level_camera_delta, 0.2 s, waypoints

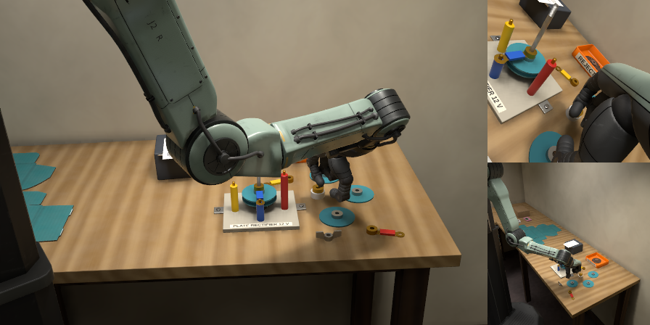R 150 618 1020, -3 100 4, -43 -5 90, 17, tips 22 31 129, 23 82 131, 8 52 90, -13 48 80. Base. Camera 1528, -2 47 88, 100 5 0

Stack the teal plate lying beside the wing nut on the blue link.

R509515499501502500501t500500500i500500500m499500500r500500500 B500500500
